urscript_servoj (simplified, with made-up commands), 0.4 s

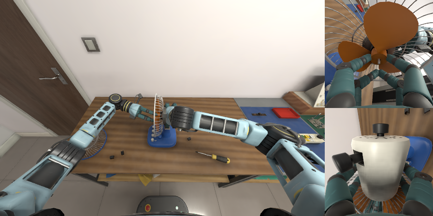R joints 61 33 -76 121 -151 86 79, 498 -34 235, 65 13 -75, -75 1 -66, 81, tips 19 -46 131, 19 51 131, -19 51 131, -19 -46 131. L joints 42 24 -38 65 117 -88 54, 492 45 223, -29 -93 -24, -64 0 77, 27, tips 18 21 130, 19 -22 130, -19 -5 126, -19 4 125. Torso joints 781. Base. Head 0 47. Camera 136 2 680, 68 0 -73, 0 -100 0
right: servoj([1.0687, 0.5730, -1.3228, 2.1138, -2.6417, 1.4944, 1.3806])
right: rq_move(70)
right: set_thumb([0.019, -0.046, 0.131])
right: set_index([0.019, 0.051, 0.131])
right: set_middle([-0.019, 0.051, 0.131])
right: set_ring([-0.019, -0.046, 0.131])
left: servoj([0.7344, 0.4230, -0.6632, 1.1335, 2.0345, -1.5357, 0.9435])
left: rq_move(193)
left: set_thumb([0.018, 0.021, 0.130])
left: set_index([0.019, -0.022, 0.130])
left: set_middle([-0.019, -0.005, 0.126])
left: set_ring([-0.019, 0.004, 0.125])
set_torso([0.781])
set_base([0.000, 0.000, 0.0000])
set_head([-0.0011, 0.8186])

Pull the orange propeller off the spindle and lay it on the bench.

right: servoj([1.0723, 0.5748, -1.3191, 2.1194, -2.6341, 1.4999, 1.3765])
right: rq_move(104)
right: set_thumb([0.019, -0.008, 0.124])
right: set_index([0.018, -0.011, 0.113])
right: set_middle([-0.020, -0.009, 0.115])
right: set_ring([-0.020, 0.010, 0.113])
left: servoj([0.7308, 0.4390, -0.6550, 1.1253, 2.0442, -1.5630, 0.9310])
left: rq_move(227)
left: set_thumb([0.018, -0.014, 0.111])
left: set_index([0.019, 0.024, 0.099])
left: set_middle([-0.019, 0.026, 0.101])
left: set_ring([-0.019, -0.027, 0.100])
set_base([0.000, 0.000, 0.0001])
